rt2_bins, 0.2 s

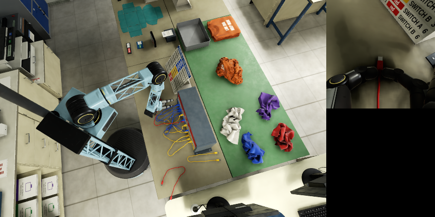R 561 -193 11, 71 9 -70, 27 -95 15, 7, tips 0 -18 159, 30 125 157, 0 13 161, -30 124 158. Camera -26 -639 1659, 30 22 -93, 48 -88 -5

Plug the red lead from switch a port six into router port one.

0 128 128 129 128 128 128 255 128 130 125 128 124 131 128 122 123 128 127 129
